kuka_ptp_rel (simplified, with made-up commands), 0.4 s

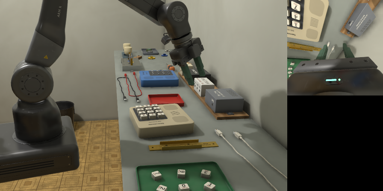R joints 0 26 94 -8 37 -106, 580 -80 975, 38 -8 -92, 86 39 32, 51. Torso joints 413. Base. Camera 109 -931 1242, 30 90 -33, 95 -32 0

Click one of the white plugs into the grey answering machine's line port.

PTP_REL {A1 10.56, A2 9.47, A3 -16.14, A4 15.59, A5 15.27, A6 -9.15}
GRIP(37.9)
